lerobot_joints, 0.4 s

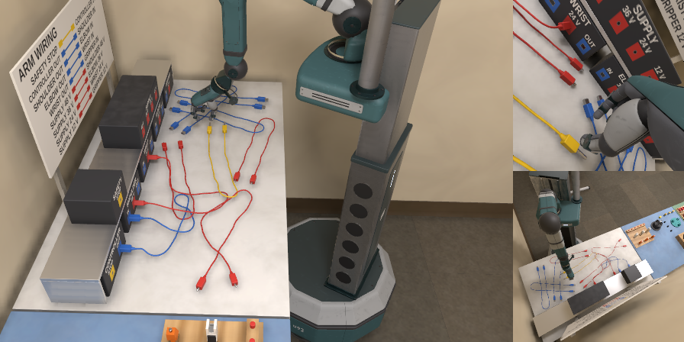R joints -18 57 124 -39 -18, 493 141 873, 10 -16 -98, 85 52 0, 17, tips 15 24 124, 15 70 126, 7 43 74. Torso joints 798. Base. Camera -320 1226 1814, 36 -66 -66, -87 -49 1
{"j1.pos": -17.5, "j2.pos": 56.9, "j3.pos": 123.5, "j4.pos": -38.8, "j5.pos": -17.8, "grip.pos": 18, "thumb_x.pos": 15.3, "thumb_y.pos": 24.0, "thumb_z.pos": 124.2, "index_x.pos": 14.9, "index_y.pos": 69.9, "index_z.pos": 125.5, "middle_x.pos": 6.5, "middle_y.pos": 43.0, "middle_z.pos": 74.1, "t1.pos": 797.5, "forward.pos": 0.0, "left.pos": 0.0, "turn_left.pos": 0.0}

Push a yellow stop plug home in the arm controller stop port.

{"j1.pos": -17.0, "j2.pos": 57.8, "j3.pos": 123.3, "j4.pos": -39.6, "j5.pos": -18.6, "grip.pos": 18, "thumb_x.pos": 15.2, "thumb_y.pos": 24.1, "thumb_z.pos": 124.2, "index_x.pos": 14.8, "index_y.pos": 69.5, "index_z.pos": 125.5, "middle_x.pos": 6.5, "middle_y.pos": 43.1, "middle_z.pos": 74.3, "t1.pos": 797.3, "forward.pos": -0.2, "left.pos": 0.0, "turn_left.pos": 0.0}
